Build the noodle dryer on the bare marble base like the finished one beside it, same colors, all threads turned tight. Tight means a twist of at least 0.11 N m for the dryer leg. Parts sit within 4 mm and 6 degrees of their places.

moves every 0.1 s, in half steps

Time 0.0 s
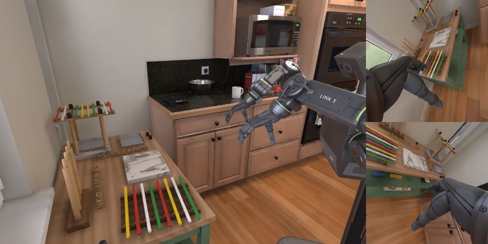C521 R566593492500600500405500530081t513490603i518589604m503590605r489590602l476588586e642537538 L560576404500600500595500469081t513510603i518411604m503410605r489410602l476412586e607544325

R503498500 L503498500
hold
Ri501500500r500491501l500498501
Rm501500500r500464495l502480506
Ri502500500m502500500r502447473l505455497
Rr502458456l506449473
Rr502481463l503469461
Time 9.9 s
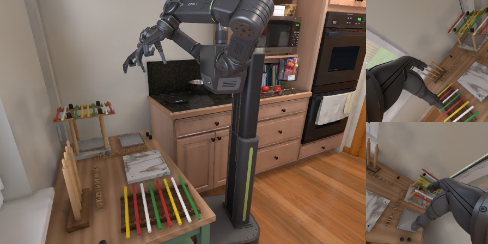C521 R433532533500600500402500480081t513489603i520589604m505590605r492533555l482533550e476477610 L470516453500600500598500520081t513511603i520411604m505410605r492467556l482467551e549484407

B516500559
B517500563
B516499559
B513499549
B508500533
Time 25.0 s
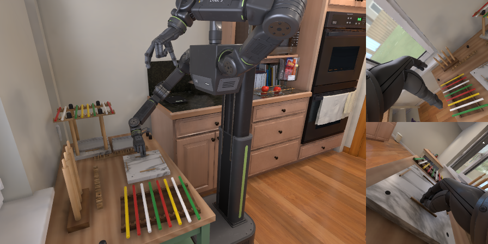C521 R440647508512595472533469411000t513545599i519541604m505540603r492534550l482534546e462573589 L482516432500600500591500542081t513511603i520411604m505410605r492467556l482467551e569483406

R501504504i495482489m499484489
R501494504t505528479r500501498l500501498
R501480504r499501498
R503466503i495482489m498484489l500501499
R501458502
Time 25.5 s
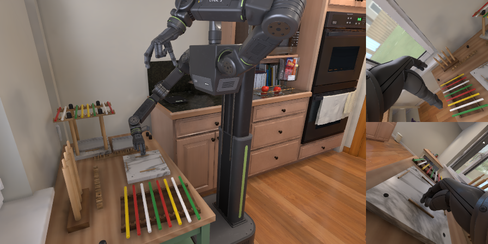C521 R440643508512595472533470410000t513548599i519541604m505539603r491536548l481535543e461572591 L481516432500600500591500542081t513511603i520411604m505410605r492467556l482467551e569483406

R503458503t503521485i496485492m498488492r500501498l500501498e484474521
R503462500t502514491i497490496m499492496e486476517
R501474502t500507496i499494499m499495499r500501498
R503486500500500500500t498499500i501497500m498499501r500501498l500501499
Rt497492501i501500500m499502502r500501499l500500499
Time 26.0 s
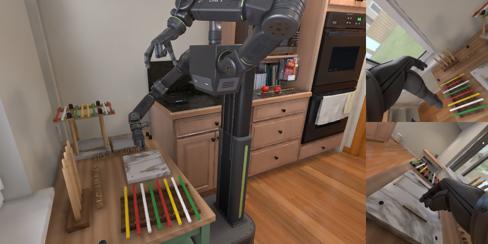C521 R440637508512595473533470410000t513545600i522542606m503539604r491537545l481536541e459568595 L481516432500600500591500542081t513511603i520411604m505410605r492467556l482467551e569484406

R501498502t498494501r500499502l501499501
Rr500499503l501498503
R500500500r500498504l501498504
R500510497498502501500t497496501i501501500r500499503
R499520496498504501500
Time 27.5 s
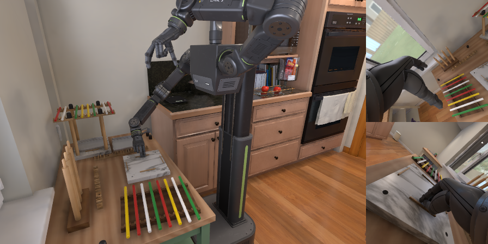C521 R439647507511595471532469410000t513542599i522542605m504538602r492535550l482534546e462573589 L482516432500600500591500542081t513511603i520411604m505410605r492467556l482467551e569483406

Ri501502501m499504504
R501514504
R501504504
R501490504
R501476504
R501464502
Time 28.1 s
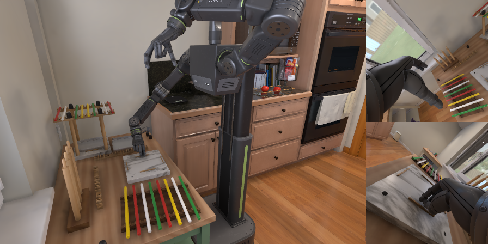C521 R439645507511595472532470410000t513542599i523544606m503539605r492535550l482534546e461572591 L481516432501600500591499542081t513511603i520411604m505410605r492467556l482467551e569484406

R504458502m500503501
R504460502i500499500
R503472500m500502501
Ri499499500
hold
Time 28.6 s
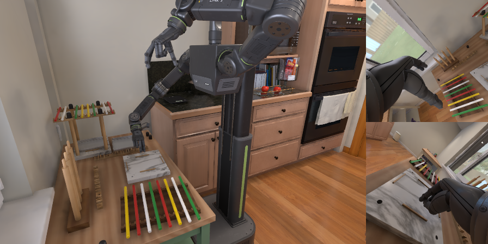C521 R439639507511595472532470410000t513542599i523543606m503540605r492535550l482534546e460569594 L482516432500600500591500542081t513511603i520411604m505410605r492467556l482467551e569484406

hold
hold
R498506501
R494514500e496502485
R494522500i499499499m501502500
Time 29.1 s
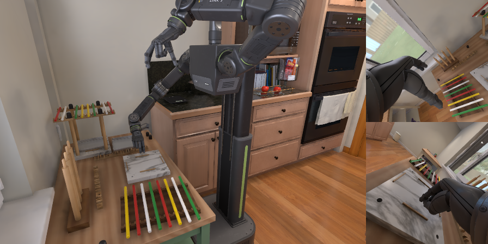C521 R438640507511595472532470410000t513542599i523543606m503540605r492535550l482534546e460570593 L482516432500600500591500542081t513511603i520411604m505410605r492467556l482467551e569484406

R496528501
R500532503i499499500
R501532502
R501528502m500501501
R503524500
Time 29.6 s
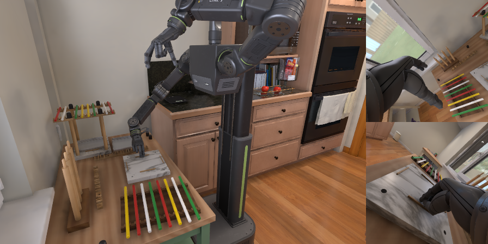C521 R438646507511595472531470410000t513541599i522544606m504540604r492535550l482534546e461573589 L481516432500600500591500542081t513511603i520411604m505410605r492467556l482467551e569484406

R501516502
hold
R501514504
hold
Ri499498499
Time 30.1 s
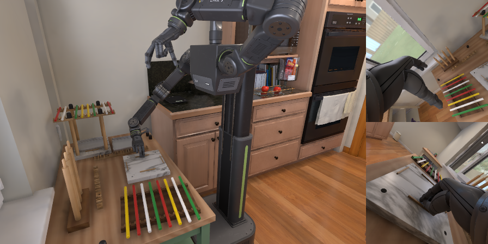C521 R438647507511595471532469410000t513541599i522543606m504539603r492535550l482534546e461573588 L482516432500600500591500542081t513511603i520411604m505410605r492467556l482467551e569483406

R501512504
R501500504
R500488503
R500474503m500502502
R501460502
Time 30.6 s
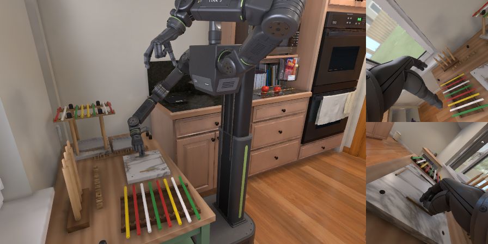C521 R438645507511595472531470410000t513541599i522543606m504540604r492535550l482534546e461572590 L481516432501600500591499542081t513511603i520411604m505410605r492467556l482467551e569484406

R504456502
R504460502t495490502i500499500m500502502r500499505l501499504
R503474500
Rt495490502
Rt495491502l500500501
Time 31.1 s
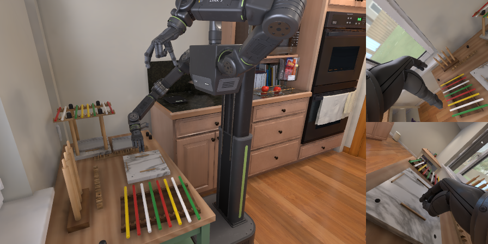C521 R438638507511595472531470410000t513537599i522542606m504538604r492534555l482533550e459569594 L482516432500600500591500542081t513511603i520411604m505410605r492467556l482467551e569484406

Rt495491502m500504502
Rt497490501i499499499
Rt501509496i497492497m499493495r500500499l500500499
R500506500500502500500t505526487i495485493m499485489r500500497l500500498
R499514498500504503500t507535479i493482490m499482486l501500498
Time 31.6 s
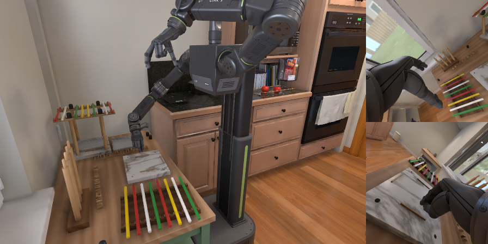C521 R438639507511595472531470410000t510535599i518535603m504539604r492534553l482533549e460569594 L482516432500600500591500542081t513511603i520411604m505410605r492467556l482467551e569484406

R499524498t505526485i496487493m500486490r500500498l501501498
R502530499t504519490i499493496m498488492r500500498l501501498
R503534500t503511495i500498499m498492495r500500498l500500498
R503534500t502503498i502502501m498496498r500500498l500500498e506514479
R501532502t501495501i503505502m497500500r500500498l500500498e504512481
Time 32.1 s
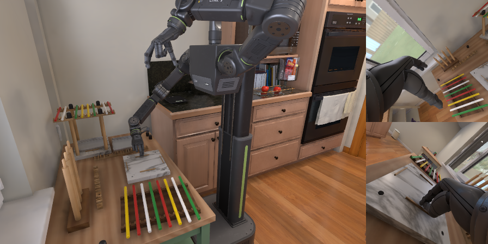C521 R438646507510595471530470410000t510536599i519535603m505540605r492534550l482533546e461572590 L481516432500600500591500542081t513511603i520411604m505410605r492467556l482467551e569484406

R501528502t500493501i502506502m497501501r500500498e504512481
R503522503t501497502i500502501m500498500r500501499l500501499e504510486
Rt501498502m500497499r500501500l500501500
Rt502500502i499498499r500501502l500500501
Rt502502501i499497499m500496499r500500502l500499502
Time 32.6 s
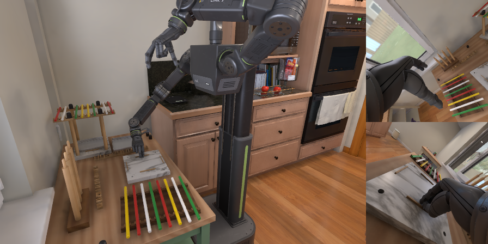C521 R438647506509595471531470410000t511536599i520539605m504540604r492535550l482534545e461573589 L482516432500600500591500542081t513511603i520411604m505410605r492467556l482467551e569483406

Rt502503501i498497499m501496499
R501516507t502504500i498496498m501495498
R501506507t502505499
R502492506t502506499i498494497m500493497
R502478506t502507498i497493497
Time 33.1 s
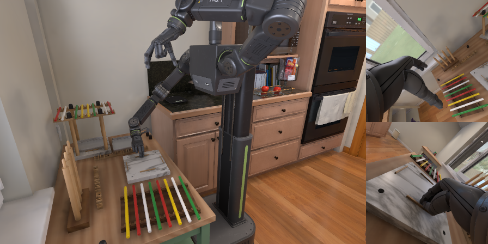C521 R438647506509595471530470410000t513538601i520539604m505541604r492535551l482533546e461573589 L481516431500600500591500542081t513511603i520411604m505410605r492467556l482467551e569484406

R504464505t502508497m499492496
R503458503t502509496i497493496m498492495
R503460503t502510496i497492496m498491495
R503474500t502511495i497491496r500500499l500501499
Rt502512494i497491496m498490494
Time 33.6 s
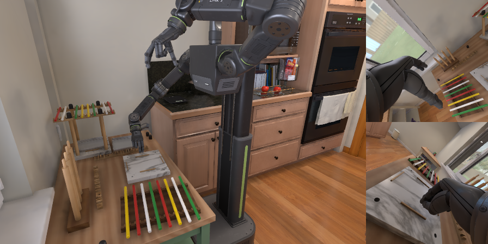C521 R438639507509595472530470409000t512538601i519539604m504540604r492535551l482534546e460569594 L482516432500600500591500542081t513511603i520411604m505410605r492467556l482467551e569484406

Rt503513494i497490495
Rt503514494m500490494
R501498502t503511495i497492496m499491495r499501498l500500498
R501500502t502503498i501495498m499496497l500501498
R499504498500502500500t501493501i504499500m500501500r500501498
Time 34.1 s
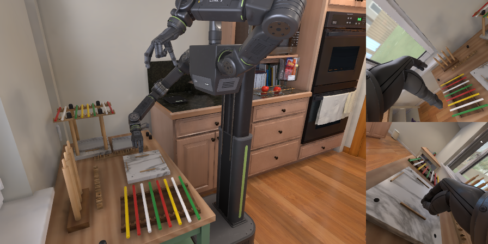C521 R438639507509595472530470409000t512537601i518541605m504539604r491536548l481535544e460569594 L481516432500600500591500542081t513511603i520411604m505410605r492467556l482467551e569484406

R497512497t500493501i504500500
R496520498498502501500m500501501r500500501l501499501
R498528501
R500530500t500504499i499497499m500497499r500499502l501499502
R503530500t503521490i496489495m499489493
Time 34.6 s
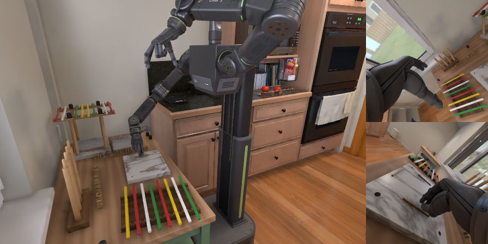C521 R437644506509595471529470409000t512532602i520540605m504540605r492535549l482534545e461572591 L481516432500600500591500542081t513511603i520411604m505410605r492467556l482467551e569484406

R501530502t504528485i495485493m499486490
R501526502t504522488i496489494m498488492r500501498l500501498
R501518502t502513493i498493496m498493495l500500498
Rt502514493i498492495m498492495l500500498
R501516504t504526484i495485492m497486491r500501498l500501499
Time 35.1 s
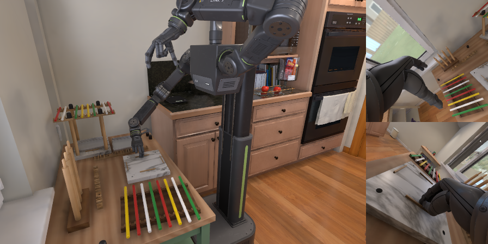C521 R437647506509595470529469410000t513537600i521538604m506538603r492536548l482534543e462574588 L482516432500600500591500542081t513511603i520411604m505410605r492467556l482467551e569483406

R501514504503500500500t504527483i494487493m497486491
Rt504527482i494486492m497486490e496500495
Rt506528481i494484490m498484489
Rt506528481m498484489
Rt506528481
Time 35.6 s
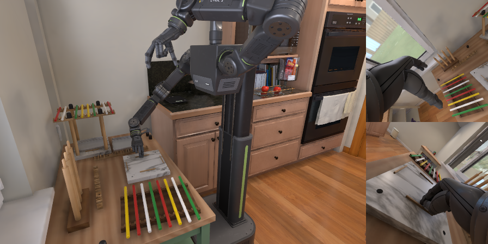C521 R437647506509595471529470409000t513540600i519537604m505538603r492537547l482535543e461573589 L482516432500600500591500542081t513511603i520411604m505410605r492467556l482467551e569484406

hold
R500506506
hold
Rt503520487i496488494m498488493r499501498l500501499
Rt502513492i497492496m499492495
Rt500505496i499496498m499495498l500501499
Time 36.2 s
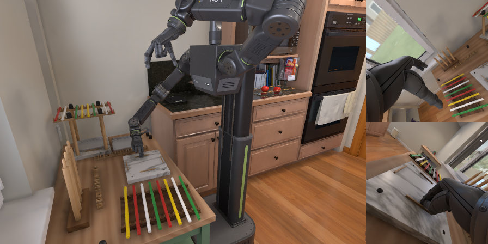C521 R437647506509595471529470409000t512539600i519538604m505538603r491537546l481536542e461573589 L482516432500600500591500542081t513511603i520411604m505410605r492467556l482467551e569484406

R501500502500500500500t499498500i502500500m499500501r500501498l500501499
Rt499492501i503503501m499503502r500500499l500500499
Rr500499502l501498502
Rr500499504l501498503
Rm500503502r500499504l501498504
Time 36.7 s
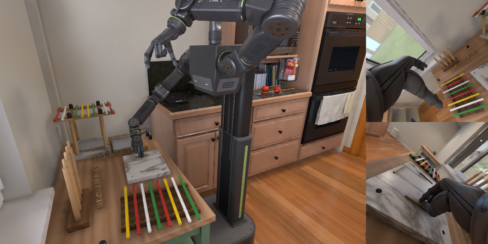C521 R437647506509595471529470409000t513536599i522542605m504539603r491536547l482535543e461573589 L481516432500600500591500542081t513511603i520411604m505410605r492467556l482467551e569484406

R501496504t499494503m500502502r500499502
R501478504t499492503i500503501m500505502r500499502l501499502
R499458511500506500500t499490504i500509502m501511502r500498503l501498502
R489438536500524500500t499489503i500515502m501514501r500499502l500499505
R479434565500546500500i500512501m501511500r500500502
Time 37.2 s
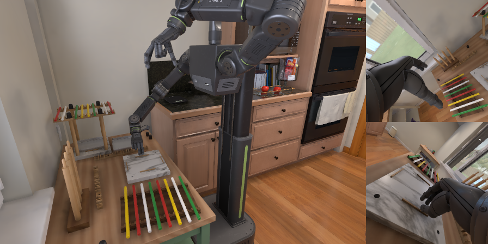C521 R436641508507596471525470408011t511527603i522550607m504550606r492534552l482532547e461570595 L481516432500600500591500542081t513511603i520411604m505410605r492467556l482467551e569484406

R471446596500566500500t501497501i499506499r500500502
R467462612499578498500i498500498m501501499e529432614
R464478615497584500500r500500502e520424595
R464486609497586500500e494408568
R464490606500586500500r500500502e485410544
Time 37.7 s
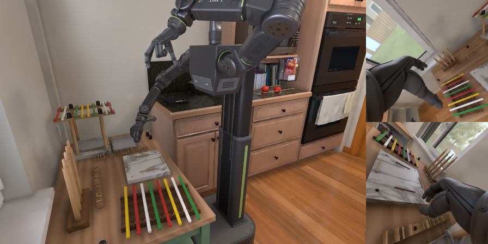C521 R428633530491596472472470409018t512524604i520555605m506554605r492534554l482533550e464554617 L482516432500600500591500542081t513511603i520411604m505410605r492467556l482467551e569484406

R466490608500586500500e493428535
R464494615502588499500e509452532
R462500619503588500500
R460508620501582502500
R462520613501574502500
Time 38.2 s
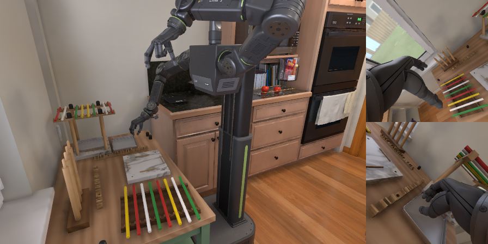C521 R420632552477596481426470440018t512524604i520555605m506554605r492534556l482533550e465543624 L481516432500600500591500542081t513511603i520411604m505410605r492467556l482467551e569484406

R470532586501554502500
R480536554501532502500
R489528525501514502500
hold
R501502502
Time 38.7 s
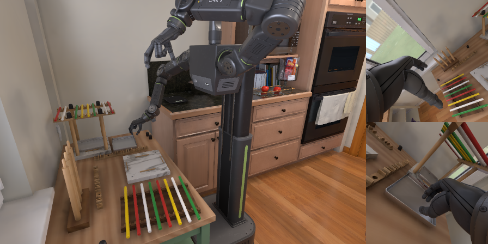C521 R415638567472595489411470466018t512524604i520555605m506554605r492534556l482533550e466545624 L481516432500600500591500542081t513511603i520411604m505410605r492467556l482467551e569484406

hold
hold
R502514499
R502530499
R503546497
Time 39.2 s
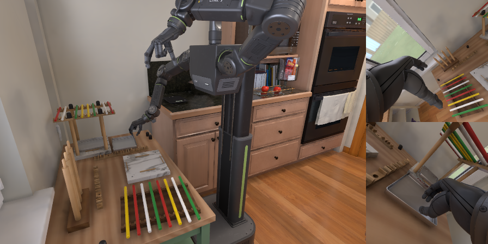C521 R415640567472595490411470466018t512524604i520555605m506554605r492534556l482533550e466547623 L481516432500600500591500542081t513511603i520411604m505410605r492467556l482467551e569484406

R504552499
R504548499
R503540500
R503526500
hold
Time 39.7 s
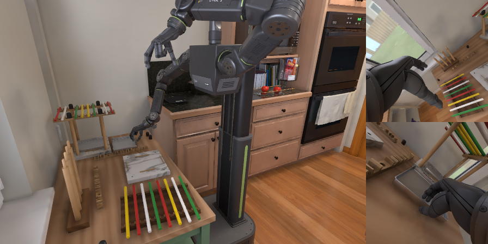C521 R415650567472595490411470466018t512524604i520555605m506554605r492534556l482533550e466554619 L481516432500600500591500542081t513511603i520411604m505410605r492467556l482467551e569484406

hold
hold
R500498500t500502500i500497500m500498500
Rt500504500i500495500m500495500
Ri500495500
Rt500504500i500494500m500495500
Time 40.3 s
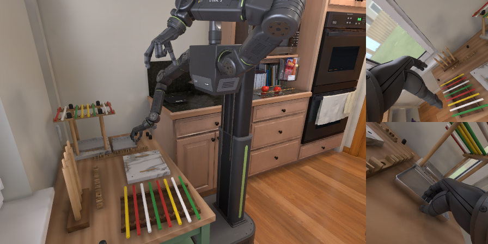C521 R415650567472595490411470466010t512527604i520550606m506550605r492534556l482533550e466554619 L481516432500600500591500542081t513511603i520411604m505410605r492467556l482467551e569484406

Rt500503500i500494500m500495500
Rt500503500i500494500m500495500
Rt500504500i500494499m500495500
Rt500504500i500496499m500496500
R503496500t501500500m500499500
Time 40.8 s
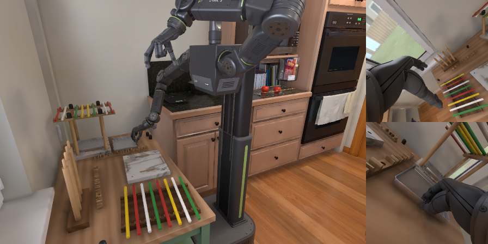C521 R415650567472595490411470466001t513530605i521544606m506544606r492534556l482533550e466554619 L481516432500600500591500542081t513511603i520411604m505410605r492467556l482467551e569484406

R503480500t502516493i497491496m499493495r500500499l501500499
R503460500t504531483i495484492m498486490r500500497l501500498
R504436499500494500500t506539473i494479488m498481486
R511422491500486500500t506537475i494479488m498481487l501500498
R533420467500464500500i494478488r500500498l501500498
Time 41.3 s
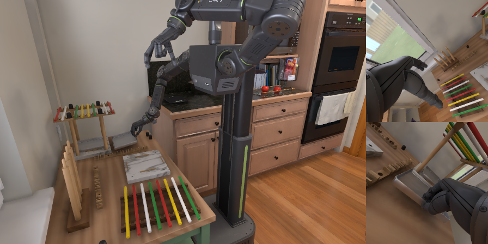C521 R416639566473596489412471462000t512534603i520543605m505544605r492534553l483533548e466548623 L481516432500600500591500542081t513511603i520411604m505410605r492467556l482467551e569484406

R559428440499442498500t507535476i494478487m498480486r500500498
R576446423499426498500i493477487r500500498l500500498
R578464416498418501500
R568478411498414501500t506535477r500500498l500500498
R557484410497416500500
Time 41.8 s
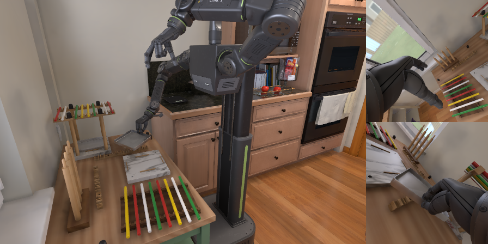C521 R431630548483595476447470421000t512534603i520543605m505544605r492534550l482533545e468541627 L481516432500600500591500542081t513511603i520411604m505410605r492467556l482467551e569484406

R539488422499430498500e486522480
R524492438500448500500r500501498l500501499
R511494448501460502500e444486456
R510494453500464500500e430472442
R509492445500458500500e417460424
